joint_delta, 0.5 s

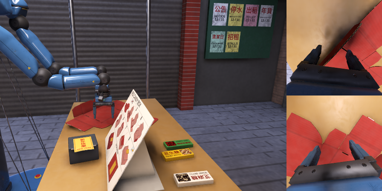R joints -6 30 62 0 -94 -84, 601 -161 62, -4 0 -100, -100 0 4, 94. L joints -6 28 67 1 -94 -93, 598 156 64, 0 -1 -100, 99 -16 0, 80. Torso joints 721. Base. Camera 607 -1351 502, 19 95 -26, 98 -19 1

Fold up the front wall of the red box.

R500500499500500500500 L507442605532511238464 B500500500
